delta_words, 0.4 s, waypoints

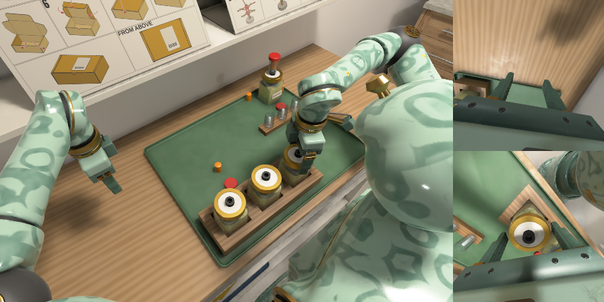R 174 528 390, 0 100 0, 8 0 -100, 89. L -294 482 300, -1 100 -1, -59 0 81, 60. Base. Camera 662, -3 79 61, 100 4 0

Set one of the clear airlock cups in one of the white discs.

R right 1 up 28 away 5 ccw 28 L right 0
